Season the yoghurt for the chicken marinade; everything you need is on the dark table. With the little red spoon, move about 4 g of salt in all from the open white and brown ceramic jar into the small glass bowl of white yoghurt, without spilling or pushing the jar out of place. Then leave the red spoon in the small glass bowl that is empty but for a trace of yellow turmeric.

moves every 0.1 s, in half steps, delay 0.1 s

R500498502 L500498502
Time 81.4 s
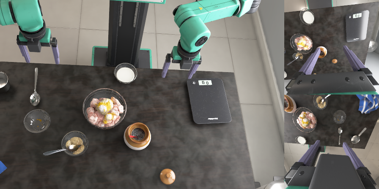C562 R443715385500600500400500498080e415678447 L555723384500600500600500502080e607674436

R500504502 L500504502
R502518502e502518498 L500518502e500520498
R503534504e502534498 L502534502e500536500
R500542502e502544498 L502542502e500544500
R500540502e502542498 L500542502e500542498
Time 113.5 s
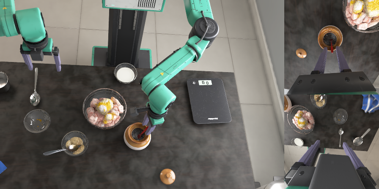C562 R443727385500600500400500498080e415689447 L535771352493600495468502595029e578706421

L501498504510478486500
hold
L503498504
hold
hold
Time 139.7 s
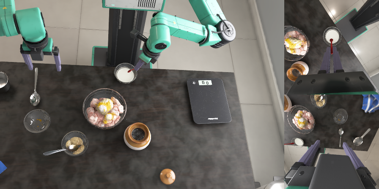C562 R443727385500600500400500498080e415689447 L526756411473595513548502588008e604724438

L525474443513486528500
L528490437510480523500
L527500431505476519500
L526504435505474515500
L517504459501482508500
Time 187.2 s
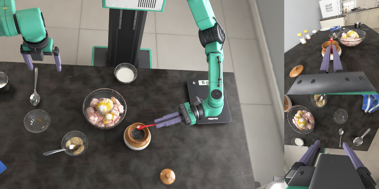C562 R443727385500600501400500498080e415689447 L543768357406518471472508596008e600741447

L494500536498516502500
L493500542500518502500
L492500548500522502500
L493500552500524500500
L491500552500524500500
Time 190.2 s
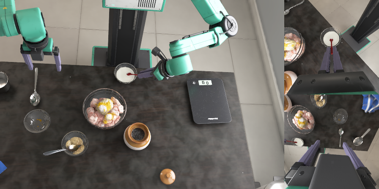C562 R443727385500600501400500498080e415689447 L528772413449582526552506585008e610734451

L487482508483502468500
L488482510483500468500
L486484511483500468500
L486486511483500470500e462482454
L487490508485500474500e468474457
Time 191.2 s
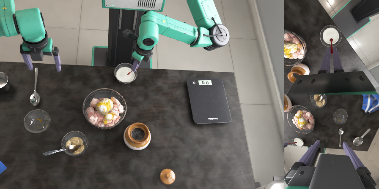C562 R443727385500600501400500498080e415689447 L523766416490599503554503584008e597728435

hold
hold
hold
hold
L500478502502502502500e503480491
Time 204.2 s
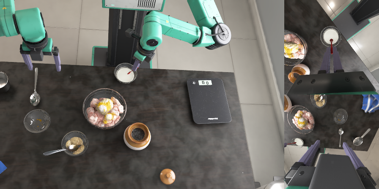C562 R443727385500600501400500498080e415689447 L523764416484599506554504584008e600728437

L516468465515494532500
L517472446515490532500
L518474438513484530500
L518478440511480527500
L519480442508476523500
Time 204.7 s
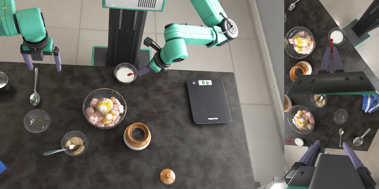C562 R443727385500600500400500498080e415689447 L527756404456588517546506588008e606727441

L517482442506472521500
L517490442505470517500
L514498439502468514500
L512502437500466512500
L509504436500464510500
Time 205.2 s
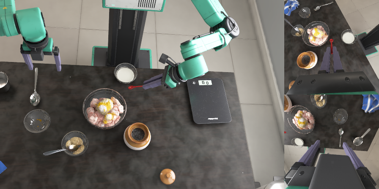C562 R443727385500600500400500498080e415689447 L531753388438578508521507598008e608728443

L507504436499464508500
L507502436499464506500
L503500435497462505500
L501500433496462503500
L499500433498462502500
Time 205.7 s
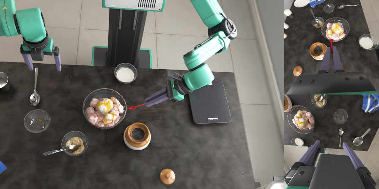C562 R443727385500600500400500498080e415689447 L533754368433573484484507598008e605730442

L497500436498464500500
L497508444498468498500
L498518454498474498500
L497524472498482500500
L498526488
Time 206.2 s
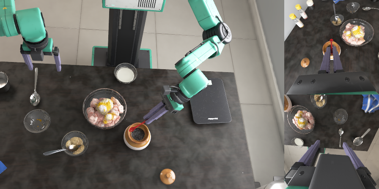C562 R443727385500600500400500498080e415689447 L533757353440572467459507591008e600731439

L500520498500496500500
L500514502
L501510504e502498502
L503510504
L502510502
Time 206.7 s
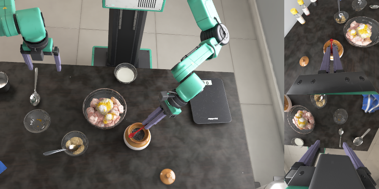C562 R443727385500600500400500498080e415689447 L532762351441572464455507589008e600732439

L503508504500500498500
L510488509506500487500
L516466511514500475500
L514462510515500471500
L509472507515500471500
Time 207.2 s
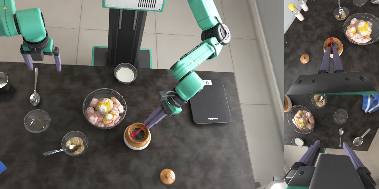C562 R443727385500600501400500498080e415689447 L534760352448579467455507589008e599730437

L507480505517500471500
L505482505517500471500
L505484505515500471500
L503486504515500471500
L503488504512500478500
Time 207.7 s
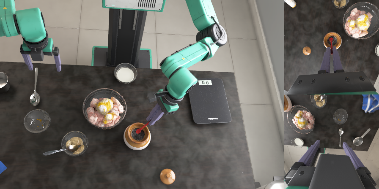C562 R443727385500600501400500498080e415689447 L536755353471594481457506590008e590720427

L503492504508500485500
L503496504505500491500
hold
hold
L498520498503500493500
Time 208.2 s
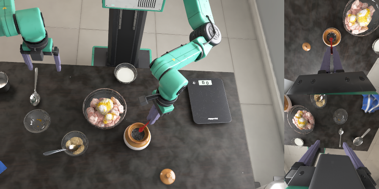C562 R443727385500600500400500498080e415689447 L536754353484598488458504590008e583715423

L493540497510500484500
L489548496511500482500
L489548496509500482500
L489550496507500483500
L491546495506500485500
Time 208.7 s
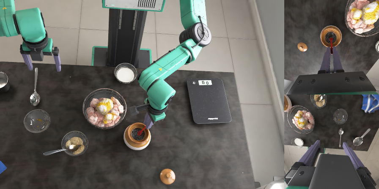C562 R443727385500600501400500498080e415689447 L534764352496600496458502591008e571714421

L494538499
L496526499496500503500
L498516500492500513500
L502510502488500522500
L503506504486500525500e575532512
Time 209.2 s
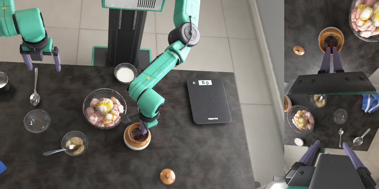C562 R443727385500600501400500498080e415689447 L532773351499600496458503591008e564715421

L501506504488500524500
L496506503489500520500
L494504499490500516500
L493500497494500511500
L496500499495500509500
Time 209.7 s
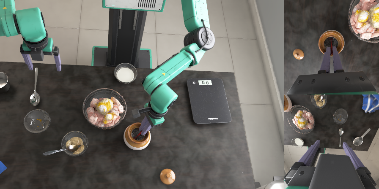C562 R443727385500600501400500498080e415689447 L531775351480597485457505590008e580723425

L498500500496500511500
L505498503492500513500
L505496503490502516500
L505496503491500518500
L503498504492500515500
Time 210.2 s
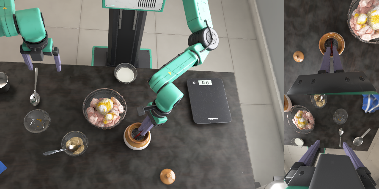C562 R443727385500600501400500498080e415689447 L531775350469593479457506590008e585726428

L500498502492500513500
L498498502490500516500
L500496502491500518500
L503496504490500516500
L505494503492500513500
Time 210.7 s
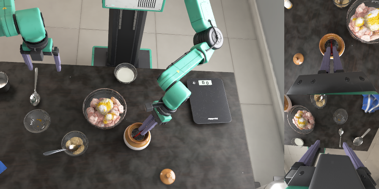C562 R443727385500600501400500498080e415689447 L531775350456586472456506590008e592731433

L507490505495500509500
L509486507
L510488509
L512488508498502502500
L513488508497500505500
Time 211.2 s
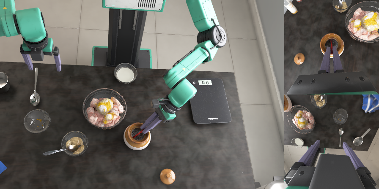C562 R443727385500600501400500498080e415689447 L532772351451581469456507589008e596732436

L512490508497500507500
L514494510495500509500
L516494511494500511500
L516496511494500513500
L516496510492500513500e524500522
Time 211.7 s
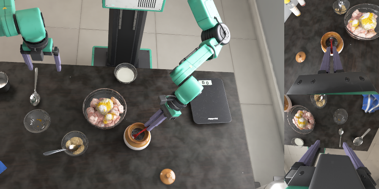C562 R443727385500600501400500498080e415689447 L536770353445576466455507589008e601733441

L513496508492500513500
L512496508490502516500
L509494507489500518500
L509494507489500520500
L508490509488500524500
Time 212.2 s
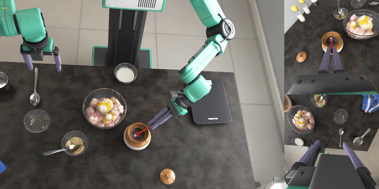C562 R443727385500600501400500498080e415689447 L539770355435565460454508588008e607734448

L510488509485500529500
L509490507481500532500
L509492505481500532500
L505498505481500534500
L503502504483500531500
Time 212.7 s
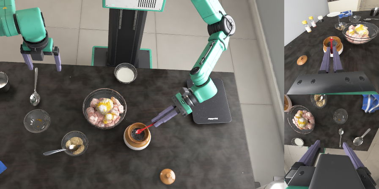C562 R443727385500600501400500498080e415689447 L541768356421540453452508587008e610738456

L502500502489500518500
hold
hold
L501500504
hold
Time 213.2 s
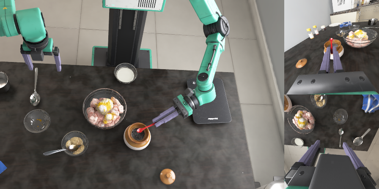C562 R443727385500600501400500498080e415689447 L542768356417524450451508587008e607743459

hold
L501498506498502502500
L500498510498506502500
L499500516498508502500
L499500520498512502500
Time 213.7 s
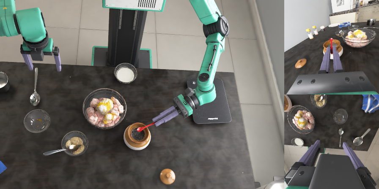C562 R443727385500600501400500498080e415689447 L542768358416523452452508587008e607743459

L498500525499514504500
L497498529499516504500
L498500535498520502500
L496500539498524502500
L495498543498526502500
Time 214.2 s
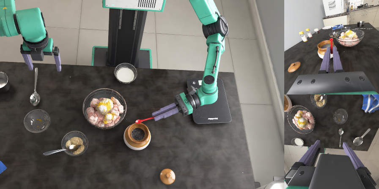C562 R443727385500600501400500498080e415689447 L541769364409520463464508593008e606744459

L494498548500528500500
L494500550500528500500
L492502550500528500500
L490500548500530500500
L490502548500530500500
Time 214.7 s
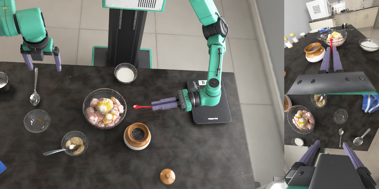C562 R443727385500600501400500498080e415689447 L540769377403519487488509599008e606743458

L490506548500528500500
L488508549500528498500
L488508549500528498500
L488510547500528498500
L486512547499528496500
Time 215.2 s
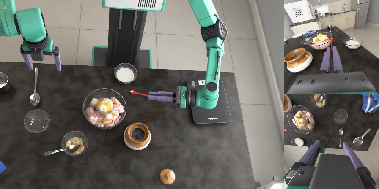C562 R443727385500600501400500498080e415689447 L537771389403520512514509599008e603743454

L486512547499528494500
L486512547499528494500
L484514549497526492500
L484512549494524489500
L486510549491520483500
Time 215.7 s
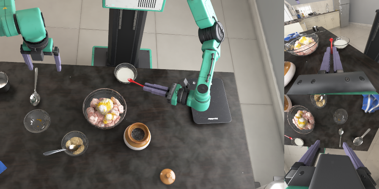C562 R443727385500600501400500498080e415689447 L533775402410525536539509592008e601743452

L491504542488510476500
L496500535485504470500
L498496523485502468500e533476513
L498494512483500468500
L497490505483500468500
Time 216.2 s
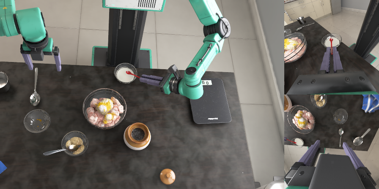C562 R443726385500600501400500498080e415689447 L531776412424552539550508586008e609739456

L496488503483500470500
L497488505483500468500
L495488507483500468500
L493486507483500468500
L491484506483500468500
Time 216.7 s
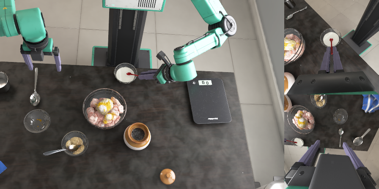C562 R443727385500600501400500498080e415689447 L529773412441575529552507585008e610736454

L489482506483500468500
L487482508483500468500
L488484510483500468500
L488484510483500468500
L488484510483500468500
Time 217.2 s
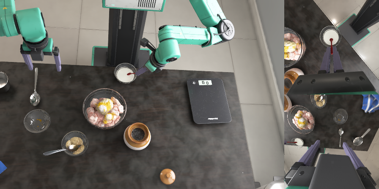C562 R443727385500600501400500498080e415689447 L526769414467593515554506584008e605734446

L488486510485500468500e458484452
L487490508487500474500e464478457
L491492506491500481500e474480468
L497496505494500491500e487488484
hold
